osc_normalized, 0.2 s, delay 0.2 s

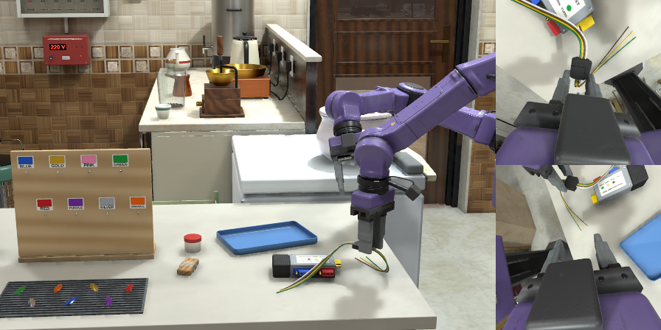R 497 29 959, -12 61 -79, 97 -8 -21, 58. L 476 228 882, 1 0 -100, -63 -78 0, 32. Camera 632 1769 1456, 7 -97 -25, -100 -7 0

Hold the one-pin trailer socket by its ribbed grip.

[-0.020, 0.166, -0.070, 0.126, -0.064, 0.280, -0.23, -0.060, -0.039, 0.000, -0.006, -0.001, -0.146, 1.00]
